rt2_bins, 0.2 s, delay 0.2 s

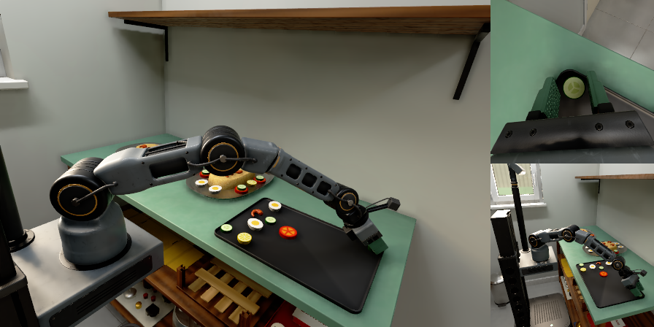R 553 -559 33, 42 -57 -71, -81 -59 0, 42. Base. Camera -196 -584 495, 78 51 -38, 57 -82 8

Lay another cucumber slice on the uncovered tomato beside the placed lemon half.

0 128 128 128 128 128 128 154 128 128 128
